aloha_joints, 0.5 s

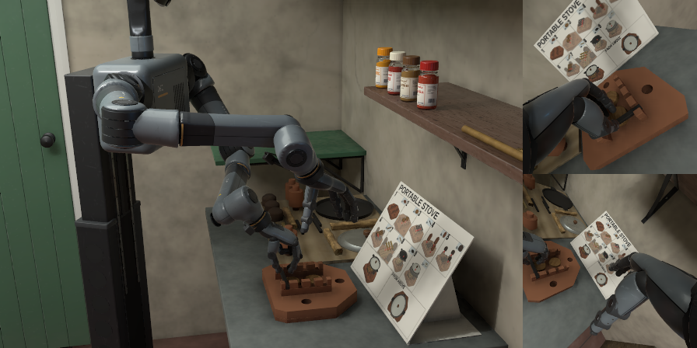R joints 59 76 -60 91 110 -52 -35, 631 -293 315, 0 0 -100, 58 81 0, 96, tips 17 -13 122, 29 106 123, 6 107 125, -18 107 121. L joints 38 1 -77 73 1 -91 108, 483 -110 90, 0 1 -100, -90 -43 -1, 15, tips 17 -32 124, 25 -63 125, 6 -63 125, -13 -40 66. Torso joints 816. Base. Camera 888 -1569 845, -29 91 -31, 96 29 -3
[0.665, 0.018, -1.351, 1.280, 0.020, -1.591, 1.883, 0.15, 0.017, -0.032, 0.124, 0.025, -0.063, 0.125, 0.006, -0.063, 0.125, -0.013, -0.040, 0.066, 1.028, 1.320, -1.055, 1.584, 1.918, -0.912, -0.609, 1.00, 0.017, -0.013, 0.122, 0.029, 0.106, 0.123, 0.006, 0.107, 0.125, -0.018, 0.107, 0.121, 0.816, 0.000, 0.000, 0.000]

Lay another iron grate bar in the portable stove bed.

[0.582, 0.343, -1.257, 1.727, 0.011, -1.707, 1.780, 0.15, 0.017, -0.032, 0.124, 0.025, -0.063, 0.125, 0.006, -0.062, 0.125, -0.013, -0.041, 0.066, 1.027, 1.320, -1.055, 1.584, 1.918, -0.912, -0.610, 1.00, 0.017, -0.013, 0.122, 0.029, 0.106, 0.124, 0.006, 0.107, 0.125, -0.018, 0.107, 0.121, 0.816, 0.000, 0.000, 0.000]
